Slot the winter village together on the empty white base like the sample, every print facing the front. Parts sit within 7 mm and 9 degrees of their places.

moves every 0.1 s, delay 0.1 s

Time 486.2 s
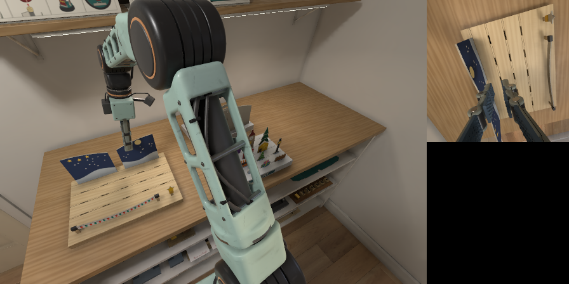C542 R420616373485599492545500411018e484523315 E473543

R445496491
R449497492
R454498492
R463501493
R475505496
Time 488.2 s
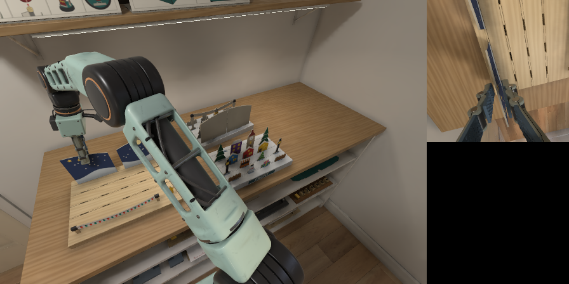C542 R387626367484598493545501411018e466539320 E473543

hold
R500500500500500500482
hold
hold
hold
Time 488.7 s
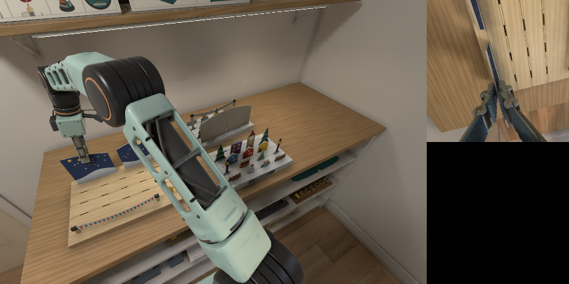C542 R387626367484598493545501411003e466539320 E473543

hold
hold
R500499500
R500495500
R500489500
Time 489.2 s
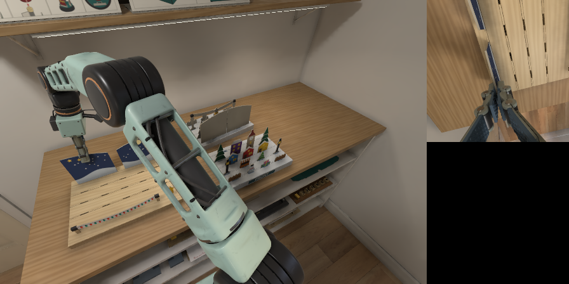C542 R387626367484598493545500411002e466539320 E473543

R500483500
R502479499
R514483497
R528490495
R539496498
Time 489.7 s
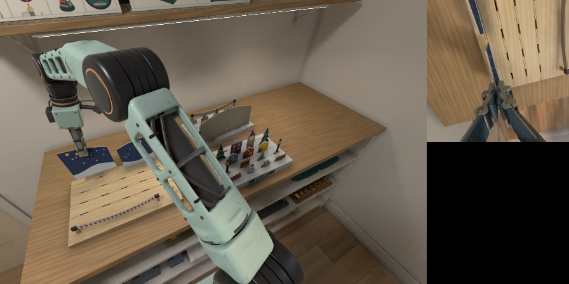C542 R391618366484598493545501411002e469535318 E473543

R546498503500500500500
R550499509
R552498513
R553499515
R553499516
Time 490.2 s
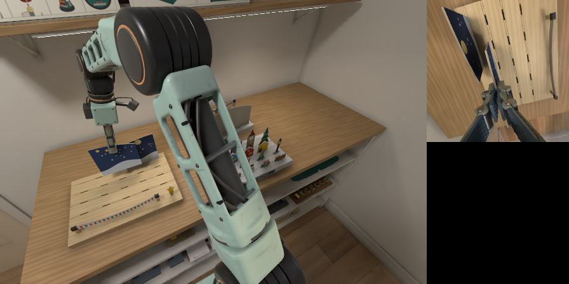C542 R420617371483598493545501411002e488521314 E473543

R552499517e519491496
R552498518
R550498519500499499500
R551499520
R552499520
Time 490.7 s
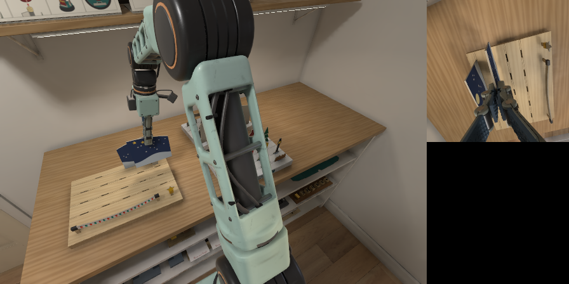C542 R445616380484598493545501411002e496518313 E473543

R551499519
R551498520
R550499520500499499500
R550499520
R552499521
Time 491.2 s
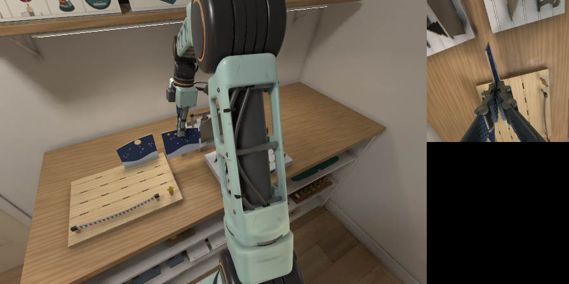C542 R473615390485599493546501411002e506517316 E473543

R551498521
R551499520
R551499520
R551499521
R551499521
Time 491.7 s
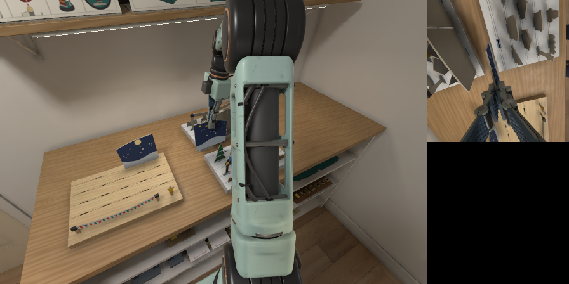C542 R504615403485599492546500411002e516521324 E473543

R550499520
R550499519
R550499519
R548499518
R544500516
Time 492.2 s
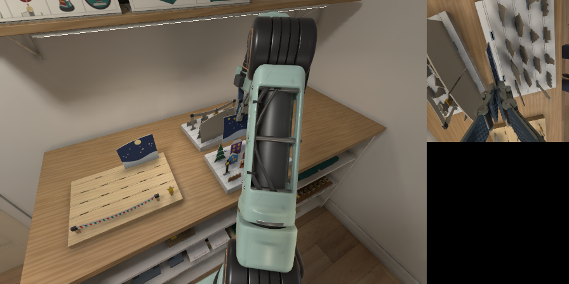C542 R528614412485599492546500411002e525528331 E473543

R538502513
R528505510
R517507506
R508508503
R503506501
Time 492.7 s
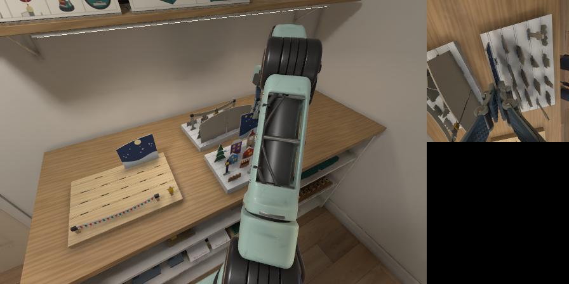C542 R544617418485599492546500411002e533537338 E473543

R500502500
hold
hold
R500501500
R501503499
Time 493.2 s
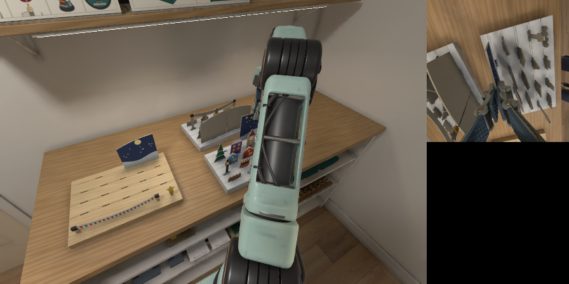C542 R544617418485599493546500411002e533537338 E473543

R501505499
R500506500
R500509500
R500512499
R500512500
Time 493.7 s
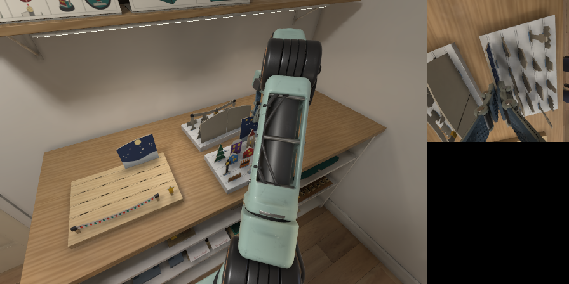C542 R544621417485599492546500411002e533537339 E473543

R500509500e496501502
R500505500
hold
hold
R500500500
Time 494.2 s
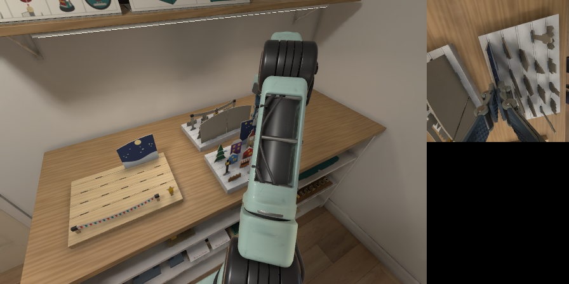C542 R544624417485599493546500411002e532538340 E473543

hold
hold
R500500500500500500512
hold
hold
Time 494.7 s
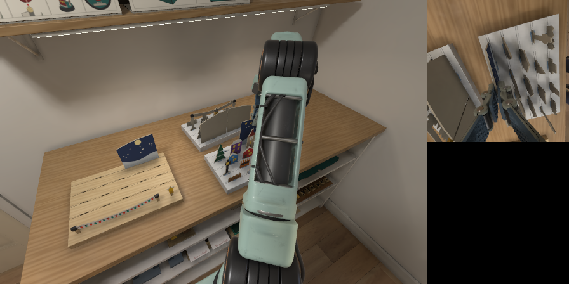C542 R544624417485599493546500411007e532538340 E473543

hold
hold
hold
R500498500
R500493500
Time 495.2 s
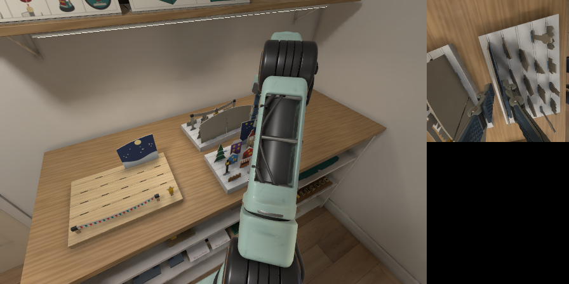C542 R544624417485599493546500411018e532538340 E473543

R500486500
R500478500
R496477498
R487480496
R475488493
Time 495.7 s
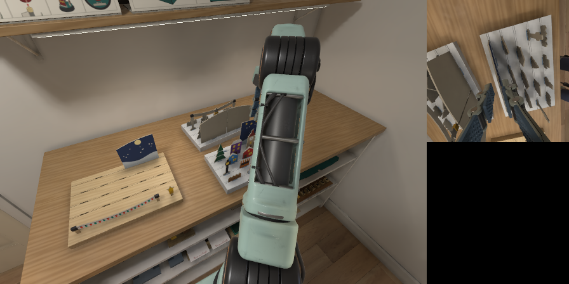C542 R543615417485599493546500411018e532536338 E473543

R465493491
R458497489
R451498487
R449499487
R448500487
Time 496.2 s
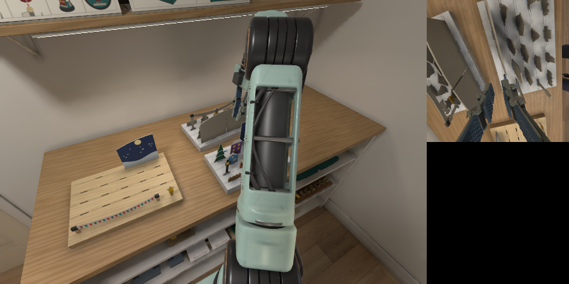C542 R519612411485599493546500411018e521526330 E473543

R449501486
R449501486
R449501486500500499500
R449501487501501498500
R449501487502501497500
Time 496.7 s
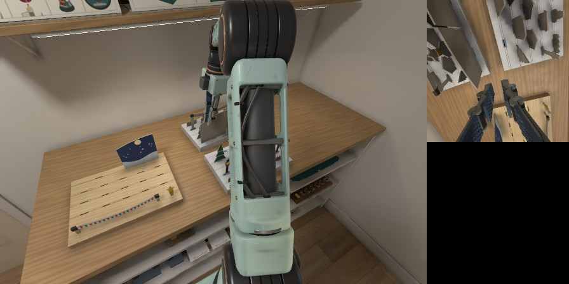C542 R493613404487599493546500411018e513522325 E473543

R449501486502500497500
R449501486502500496500
R449501487502501496500
R449501487502501496500
R448501486502500496500
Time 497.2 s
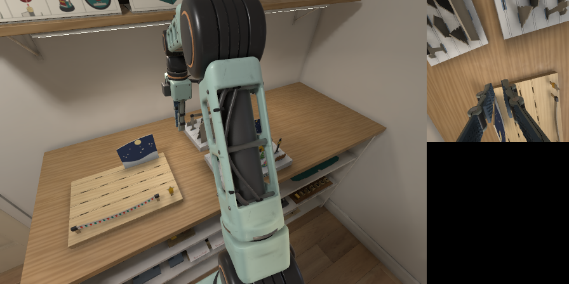C542 R466613397494600497545501411018e502520320 E473543

R449502487502500496500
R449501487502500497500e473507497
R450501487e473509497
R453501487501500500500e477510499
R460502490
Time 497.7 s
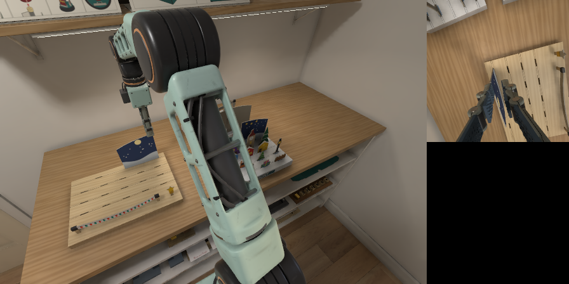C542 R438614389499600500545501411018e488524318 E473543

R467505491500500500500
R477507494
R488509497
R496507499
R499504500
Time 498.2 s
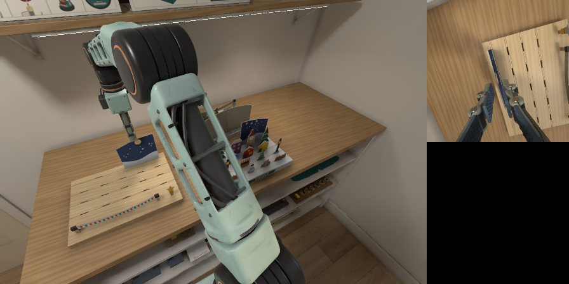C542 R425617386500600501545501411018e480528319 E473543

hold
hold
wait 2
R500504500
R500508500
R500514500
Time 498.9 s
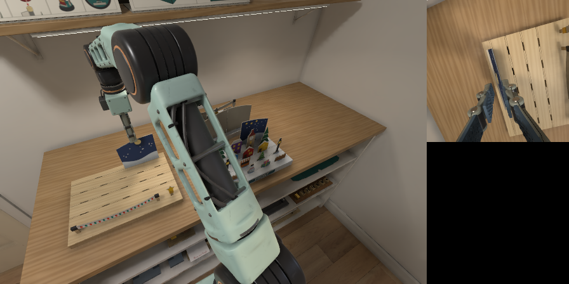C542 R425619386499600501545501411018e479529320 E473543

R500516501
R501515500
R500511500
R500506500
R500503500
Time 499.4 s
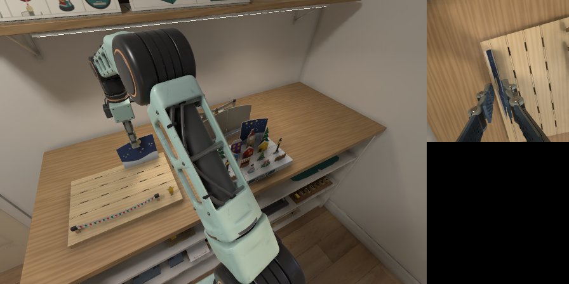C542 R425626386499600501545501411018e479530321 E473543

R500501500
hold
R500500500500500500482
hold
hold
hold
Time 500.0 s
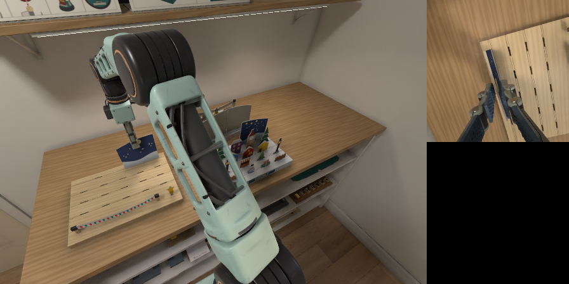C542 R425626386499600501545501411004e479530321 E473543

hold
hold
R500499500
R500495500
R500489500
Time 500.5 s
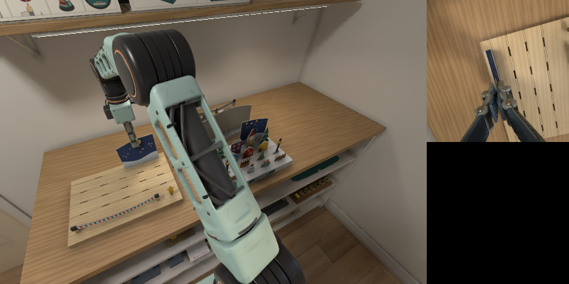C542 R425626386499600501545501411002e479530321 E473543

R500482500
R503479500
R516483503
R531490505
R543496507
